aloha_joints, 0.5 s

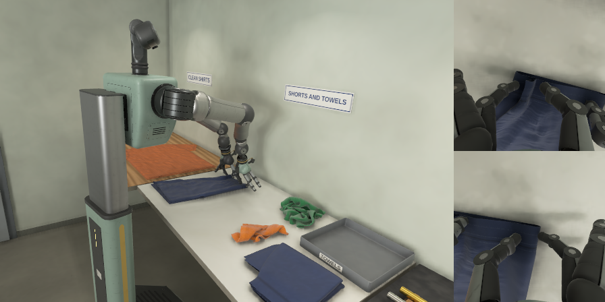R joints 82 6 -126 58 -44 2 -122, 662 -71 33, 22 5 -97, 4 -100 -4, 28, tips 0 -23 145, 23 101 131, 0 22 147, -23 100 131. L joints 78 3 -122 45 -48 4 -129, 692 74 33, 23 -4 -97, 0 -100 4, 34, tips 0 27 145, 23 -103 129, 0 -25 147, -23 -101 130. Torso joints 845. Base. Camera -564 -1098 722, 69 66 -30, 70 -71 5
[1.367, 0.045, -2.123, 0.788, -0.831, 0.071, -2.244, 0.27, 0.000, 0.027, 0.145, 0.023, -0.103, 0.129, 0.000, -0.025, 0.147, -0.023, -0.101, 0.130, 1.433, 0.103, -2.202, 1.014, -0.775, 0.029, -2.135, 0.22, 0.000, -0.023, 0.145, 0.023, 0.101, 0.131, 0.000, 0.022, 0.147, -0.023, 0.100, 0.131, 0.845, 0.000, 0.000, 0.000]

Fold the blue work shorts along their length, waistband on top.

[1.351, 0.026, -2.132, 0.745, -0.822, 0.086, -2.255, 0.27, 0.000, 0.027, 0.144, 0.023, -0.103, 0.129, 0.000, -0.025, 0.146, -0.023, -0.102, 0.129, 1.419, 0.092, -2.207, 0.988, -0.768, 0.035, -2.142, 0.22, 0.000, -0.023, 0.144, 0.023, 0.102, 0.129, 0.000, 0.022, 0.147, -0.023, 0.103, 0.128, 0.845, 0.000, 0.000, 0.000]
